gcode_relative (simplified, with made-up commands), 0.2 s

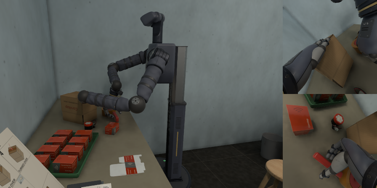R 368 117 842, -28 -12 -95, 87 38 -31, 45, tips 16 -14 122, 21 45 120, 5 46 118, -12 48 116, -30 65 111. L 533 131 924, 12 -48 -87, -18 85 -50, 30, tips 56 -104 74, 27 -144 97, 4 -153 102, -18 -145 98, -40 -123 85. Base. Camera 254 1364 1320, -7 -97 -25, -100 7 1

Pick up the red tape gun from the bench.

T1 G91 G1 X-0.1 Y0.3 Z-16.7 A0.0 B0.0 C0.0 S44.8
T1 M100 (little) 0.2 -1.5 -0.2
T2 G91 G1 X0.0 Y0.0 Z0.0 A0.0 B0.0 C0.0 S25.5
T2 M100 (little) 1.0 2.0 1.6
